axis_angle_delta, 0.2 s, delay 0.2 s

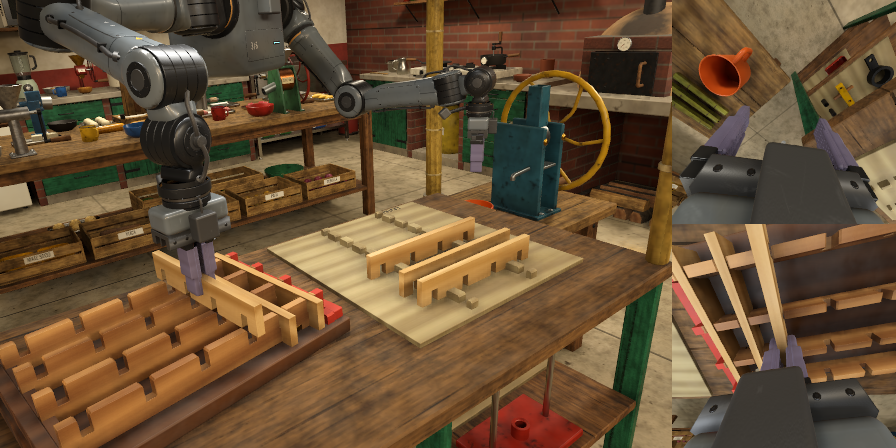R 263 -693 99, 0 0 -100, -46 -89 0, 11. L 607 117 68, 0 0 -100, 0 -100 0, 94. Base. Camera 661 -1262 435, -29 88 -36, 95 29 -6

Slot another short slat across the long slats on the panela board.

right position: -0.1 0.0 -2.4; gripper: 0.0
left position: 0.0 0.0 0.0
base: 0.0 0.0 0.0
